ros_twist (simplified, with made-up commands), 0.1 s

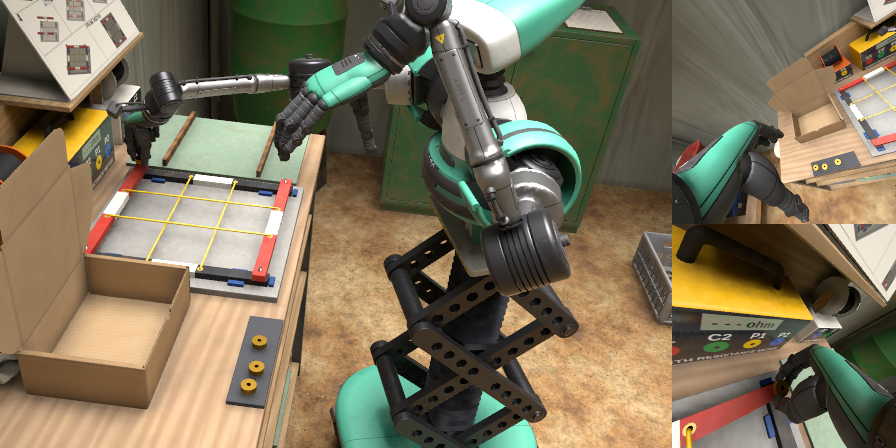R 700 -279 922, 1 0 -100, 47 -88 1, 16, tips 14 32 124, 23 62 125, 6 63 124, -10 40 58, -21 40 52. L 413 323 1268, 0 0 -100, -100 0 0, 96, tips 15 12 123, 21 -106 124, 4 -106 125, -13 -107 122, -28 -104 102. Base. Camera 589 1151 1701, -20 -81 -55, -98 18 9

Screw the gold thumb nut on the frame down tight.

right_twist: {linear: {x: -0.006, y: 0.002, z: 0.001}, angular: {x: -0.01, y: -0.03, z: -0.52}}
right_gripper: {position: 0.001}
right_thumb: {thumb_x: 0.000, thumb_y: 0.000, thumb_z: 0.000}
right_index: {index_x: 0.000, index_y: 0.000, index_z: 0.000}
right_middle: {middle_x: 0.000, middle_y: 0.000, middle_z: 0.000}
right_ring: {ring_x: -0.010, ring_y: 0.002, ring_z: -0.002}
right_little: {little_x: -0.003, little_y: 0.008, little_z: -0.009}
left_twist: {linear: {x: 0.000, y: 0.000, z: 0.000}, angular: {x: 0.00, y: 0.00, z: 0.00}}
left_gripper: {position: 0.096}
left_thumb: {thumb_x: 0.000, thumb_y: 0.000, thumb_z: 0.000}
left_index: {index_x: 0.000, index_y: 0.000, index_z: 0.000}
left_middle: {middle_x: 0.000, middle_y: 0.000, middle_z: 0.000}
left_ring: {ring_x: 0.000, ring_y: 0.000, ring_z: 0.000}
left_little: {little_x: 0.000, little_y: 0.000, little_z: 0.000}
cmd_vel: {linear: {x: 0.000, y: 0.000}, angular: {z: 0.00}}
